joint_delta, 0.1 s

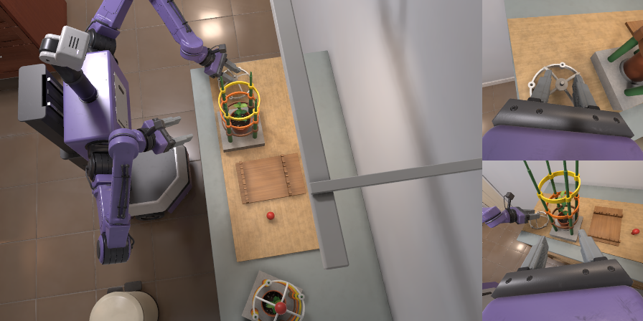R joints 150 81 92 134 82 96 8, 361 -204 311, 72 36 -59, 44 -90 0, 60. L joints 134 42 52 121 53 47 59, 560 86 77, 70 -30 -65, -39 -92 0, 42. Torso joints 613. Base. Camera 498 -697 1477, 2 30 -95, 99 -14 -2

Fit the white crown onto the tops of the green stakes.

L498500499501495499504500 B500500500
